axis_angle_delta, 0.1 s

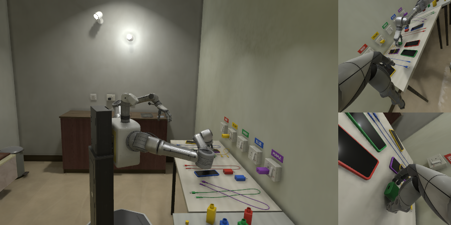R 708 -136 19, 30 -17 -94, 51 86 0, 66, tips 12 10 134, 25 92 136, 6 92 135, -11 43 71. L 541 371 202, 5 -7 -100, -49 87 -9, 104, tips 9 10 133, 25 -112 135, 6 -113 135, -11 -113 131. Base. Camera -423 -1481 690, 47 86 -19, 88 -48 4

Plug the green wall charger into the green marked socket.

right position: 0.0 -0.1 -0.3; rotation: -0.87 0.39 -0.32 0.2; thumb: 0.0 0.1 0.0; index: 0.1 0.0 -0.1; middle: 0.0 0.0 0.0; ring: 0.0 0.0 0.0
left position: 0.1 0.0 0.0
base: 0.0 0.0 0.0
